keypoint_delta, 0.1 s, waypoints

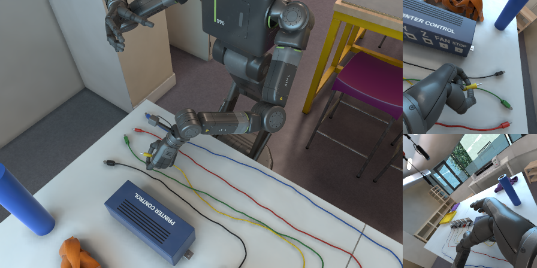R -201 526 791, 78 18 -60, -60 -9 -80, 96, tips 15 -12 123, 21 106 124, 4 106 125, -13 107 122, -28 104 102. L -206 898 618, -58 67 47, 21 -44 87, 1, tips 18 -34 106, 18 -57 108, 6 -44 66, -10 -42 58, -22 -41 53. Base. Camera 953, -2 78 62, 100 3 0

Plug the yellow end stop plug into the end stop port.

R500500500499500501499500501 L516506482474488481482488491t501498499i501504497m500500500r500499500l500500500 B500500500
